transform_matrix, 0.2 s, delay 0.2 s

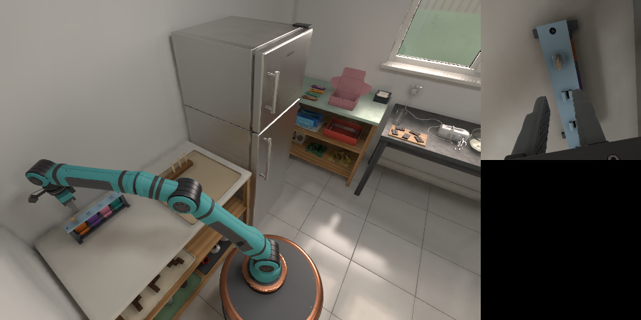R 656 679 986, 0 0 -100, 95 30 0, 26. Base. Camera -299 444 1835, 59 -44 -67, -60 -80 0
matrix: -0.302 0.953 0.001 0.656 0.953 0.302 -0.002 0.679 -0.003 0.000 -1.000 0.986; gripper: 0.026
base: 0.000 0.000 0.000

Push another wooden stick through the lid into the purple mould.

matrix: -0.294 0.956 0.004 0.673 0.956 0.294 -0.011 0.570 -0.012 0.000 -1.000 0.986
